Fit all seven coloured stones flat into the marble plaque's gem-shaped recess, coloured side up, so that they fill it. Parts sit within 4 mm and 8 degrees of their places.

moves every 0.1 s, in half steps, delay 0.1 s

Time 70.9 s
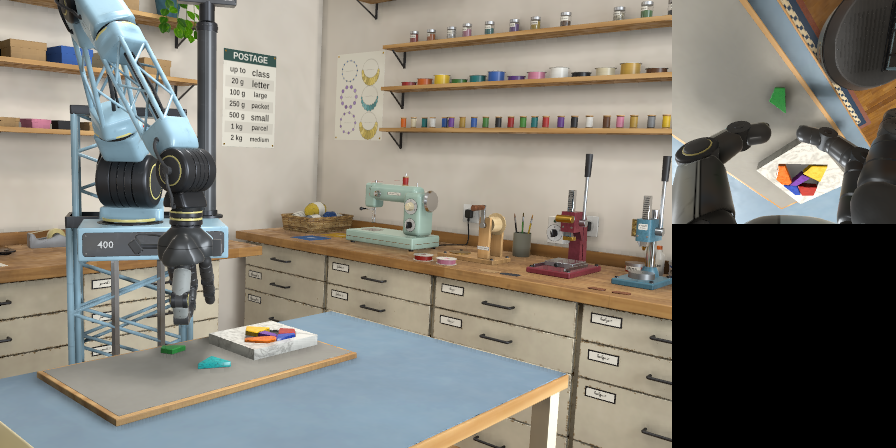C506 R430583558501600501491499600030t500472658i530625657m500526660r470624657e375425603

R487512489498492500500
R487528487500494500500
R489536489
R495534492
R500526496
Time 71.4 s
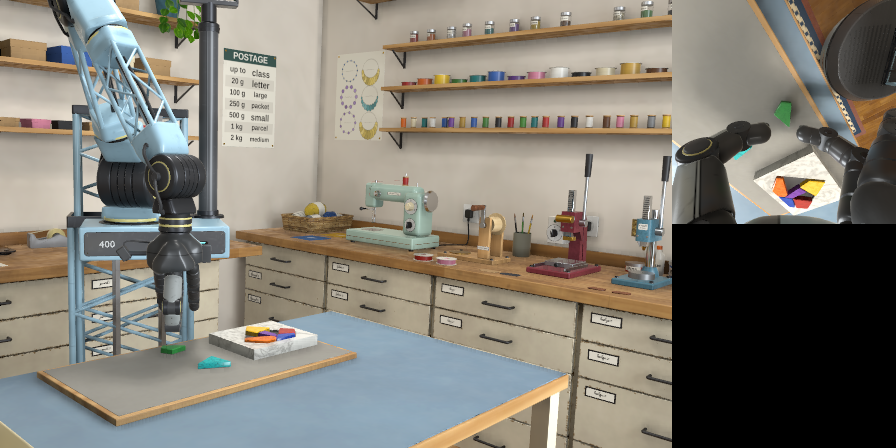C506 R426587556500600500484500599030t500472658i530625657m500526660r470624657e372428599

R504516502
R508510503
hold
hold
hold
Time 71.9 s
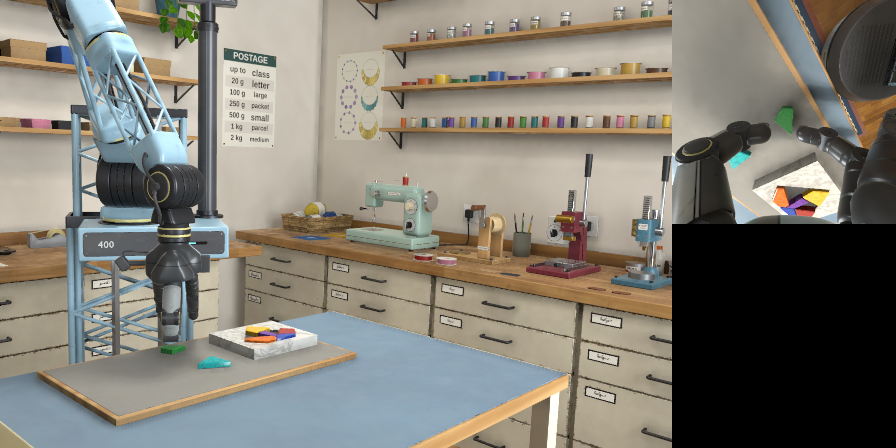C506 R426590555500600500484500599030t500472658i530625657m500526660r470624657e374430597

R502514502
R506526504500498500500
R504528502
R502522500
R502514500
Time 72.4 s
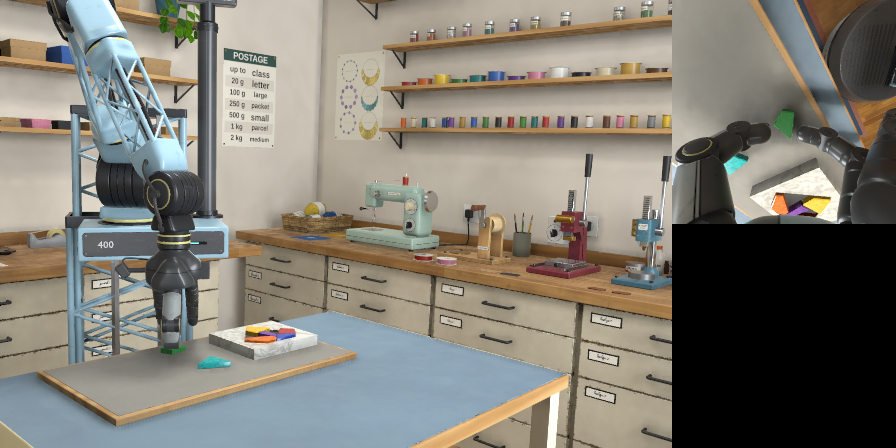C506 R426594555500600500483500599030t500472658i530625657m500526660r470624657e375431595

R504510500
hold
hold
Rt500502500m500498500
Rt500506500m500495500
Rm500495500
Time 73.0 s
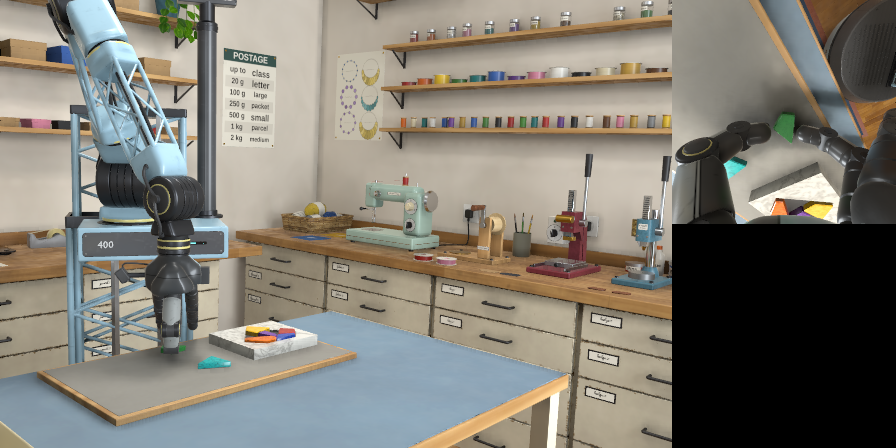C506 R426595555500600500483500599030t500472658i530625657m500526660r470624657e376432594

Rm500495500
Rt500503500m500495500
Rm500495500
Rt500499499m500498499
Ri500497503m500497498r500496503
R502504500t500502499i500495504m500496498r500494505
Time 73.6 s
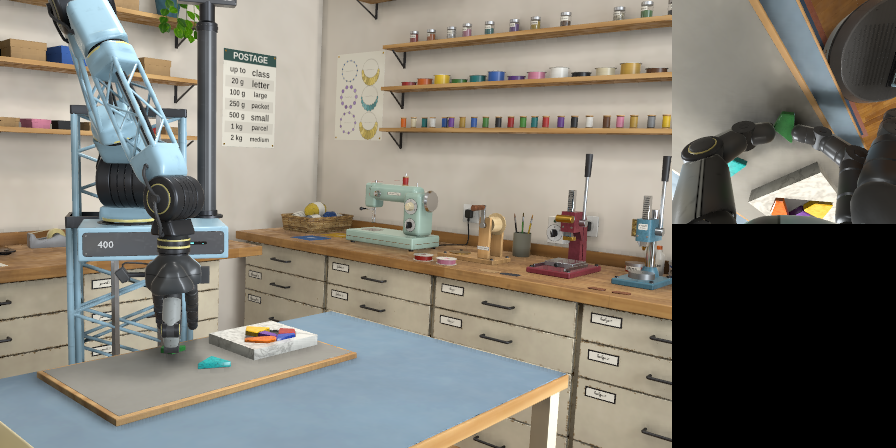C506 R426595556500600500483500599019t500477658i530625657m500519661r470624657e376432594

Rt500503499i500494505r500493506
Ri500495504r500492506
Rt500502499i500494505
Ri500494504
Rr500497502
